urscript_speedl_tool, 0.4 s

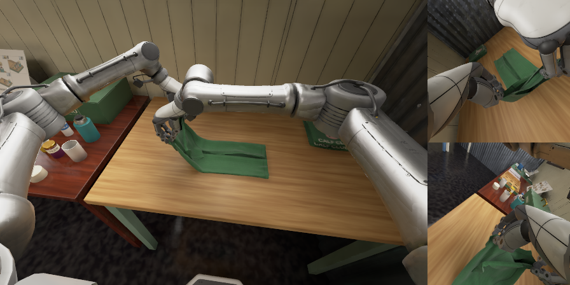R -150 428 432, 0 100 0, -99 0 13, 0, tips 18 47 132, 26 62 135, 6 60 134, -11 56 132. L -130 429 571, -1 100 -1, -99 -1 12, 0, tips 19 -54 130, 24 -65 137, 6 -59 134, -11 -56 131. Base. Head 7 46. Camera 592, 0 72 69, 100 0 0

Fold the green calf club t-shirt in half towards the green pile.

speedl(in_tool([-0.002, -0.086, -0.052, -0.04, -0.02, 0.00]), a=5) # right
rq_move(254) # right
set_thumb([0.000, 0.000, 0.000]) # right
set_index([0.000, 0.000, 0.000]) # right
set_middle([0.000, 0.000, 0.000]) # right
set_ring([0.000, 0.000, 0.000]) # right
speedl(in_tool([0.000, -0.085, -0.055, -0.01, 0.00, 0.01]), a=5) # left
rq_move(254) # left
set_thumb([-0.001, 0.003, 0.002]) # left
set_index([0.000, 0.000, 0.000]) # left
set_middle([0.000, 0.000, 0.000]) # left
set_ring([0.000, 0.000, 0.000]) # left
set_base([0.000, 0.000, 0.000])
set_head([0.00, 0.00])
